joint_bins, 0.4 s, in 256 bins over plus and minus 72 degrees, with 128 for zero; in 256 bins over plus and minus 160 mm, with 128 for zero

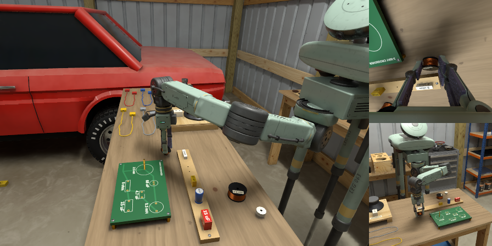R joints -27 109 90 92 72 96 -52, 720 -160 42, -3 11 -99, -23 -97 -10, 37. Torso joints 592. Base. Camera 789 582 512, -17 -88 -44, -98 17 3

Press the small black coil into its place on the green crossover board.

145 124 137 101 120 149 144 57 128 128 128 128
